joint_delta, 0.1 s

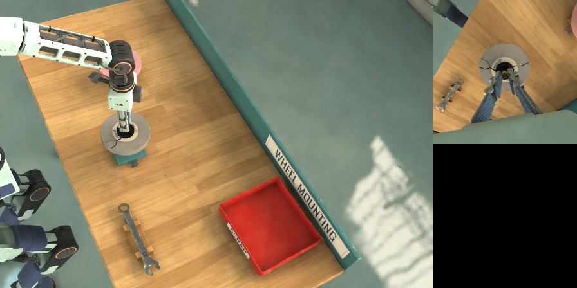R joints 23 11 6 106 -1 63 -159, 440 -128 150, 1 0 -100, 60 80 1, 18. Torso joints 283. Camera 108 -882 1324, 38 40 -83, 84 -53 13

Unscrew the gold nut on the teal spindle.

R502500502500500500478482
